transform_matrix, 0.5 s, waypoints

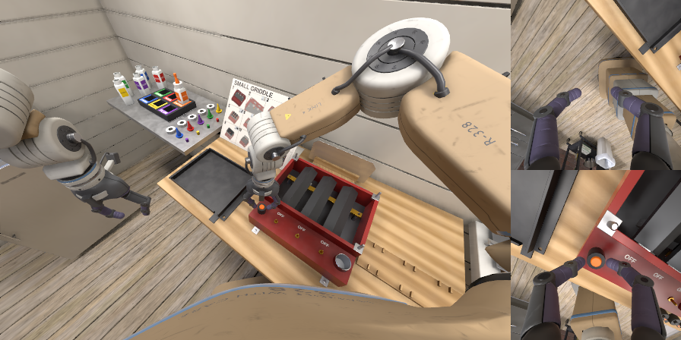R 357 -74 938, 0 -1 -100, -27 -96 1, 32, tips 0 -25 146, 0 24 146. L 330 270 1051, 0 0 -100, -1 -100 0, 45, tips 0 31 146, 0 -30 147. Base. Camera 93 -10 1455, 63 -10 -77, -15 -99 0
right matrix: 0.963 -0.270 -0.003 0.357 -0.270 -0.963 -0.006 -0.074 -0.002 0.006 -1.000 0.938; gripper: 0.032; thumb: 0.000 -0.025 0.146; index: 0.000 0.024 0.146
left matrix: 1.000 -0.006 0.001 0.330 -0.006 -1.000 0.002 0.270 0.001 -0.002 -1.000 1.051; gripper: 0.045; thumb: 0.000 0.031 0.146; index: 0.000 -0.030 0.147
base: 0.000 0.000 0.000

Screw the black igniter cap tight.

right matrix: 0.663 0.749 0.000 0.357 0.749 -0.663 -0.005 -0.074 -0.004 0.003 -1.000 0.938; gripper: 0.031; thumb: 0.000 -0.024 0.146
left matrix: 1.000 0.002 0.003 0.330 0.002 -1.000 -0.002 0.270 0.003 0.002 -1.000 1.051; index: 0.000 -0.031 0.147
base: 0.000 0.000 0.001
